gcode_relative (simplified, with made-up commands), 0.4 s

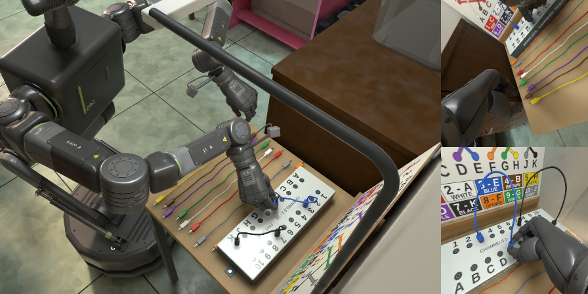R 661 -56 66, 50 19 -85, 36 -93 0, 0, tips 17 38 124, 17 59 126, 7 45 63, -10 43 56, -22 41 51. L 483 175 99, 8 25 -97, -95 30 0, 8, tips 15 -30 125, 15 -63 126, 6 -43 74, -10 -40 66, -21 -39 60. Base. Camera 714 -543 900, -24 57 -79, 92 39 0

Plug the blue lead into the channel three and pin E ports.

T1 G91 G1 X0.6 Y-1.5 Z8.4
T2 G91 G1 X0.5 Y0.0 Z-0.3 A0.0 B0.0 C0.0 S9.0
